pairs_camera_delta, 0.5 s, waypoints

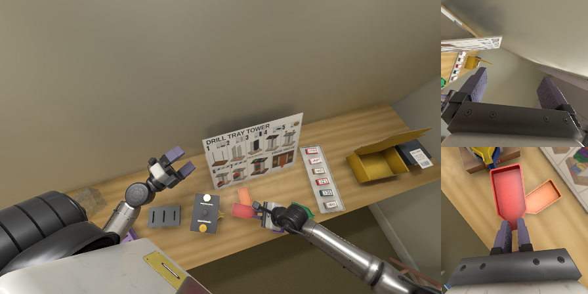R 160 284 721, -50 24 83, 21 -90 38, 14. L -120 43 578, 76 -62 21, -21 -54 -82, 94. Base. Camera 866, 0 -39 -92

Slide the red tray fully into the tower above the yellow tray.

R: position x=-56 y=+11 z=-11 rotation rx=+0.0 ry=-2.6 rz=-4.9 grip=-14 | L: position x=+0 y=+0 z=+0 | base forward=+0 left=+0 turn_left=+0.0
